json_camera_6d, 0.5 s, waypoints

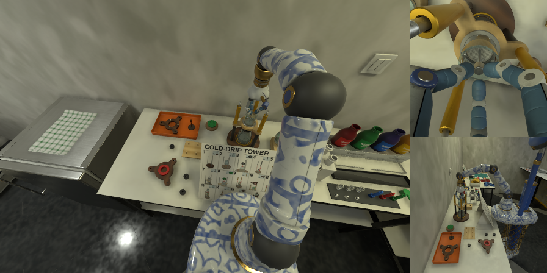R 230 -125 741, 4 60 80, -90 -32 28, 15, tips 0 -15 146, 13 7 145, -14 8 146. Base. Head 8 53. Camera 775, 0 -60 -80
{"arm": {"position": [0.230, -0.125, 0.741], "rotation": [-0.429, 0.732, -0.530, -0.902, -0.323, 0.285], "gripper": 0.015, "thumb": [0.000, -0.015, 0.146], "index": [0.013, 0.007, 0.145], "middle": [-0.014, 0.008, 0.146]}, "base": [0.000, 0.000, 0.000], "head": [0.140, 0.927]}

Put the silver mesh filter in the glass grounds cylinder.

{"arm": {"position": [0.230, -0.128, 0.738], "rotation": [-0.430, 0.726, -0.536, -0.903, -0.343, 0.260], "gripper": 0.017, "thumb": [0.000, -0.015, 0.146], "index": [0.015, 0.008, 0.146], "middle": [-0.014, 0.008, 0.147]}, "base": [0.000, 0.000, 0.000], "head": [0.139, 0.927]}
